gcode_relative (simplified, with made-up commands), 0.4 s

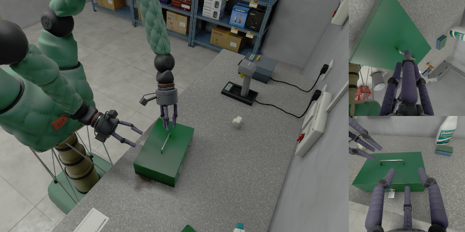R 497 49 135, 91 22 -36, 38 -80 46, 57. L 569 171 150, 35 -38 -85, 92 -4 40, 30. Camera 872 -306 831, -34 58 -74, 84 54 3

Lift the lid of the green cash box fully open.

T1 G91 G1 X0.6 Y-1.1 Z1.6 A-0.2 B0.3 C-0.6 S57.0
T2 G91 G1 X6.8 Y-21.5 Z-13.1 A-3.1 B5.6 C10.1 S29.5
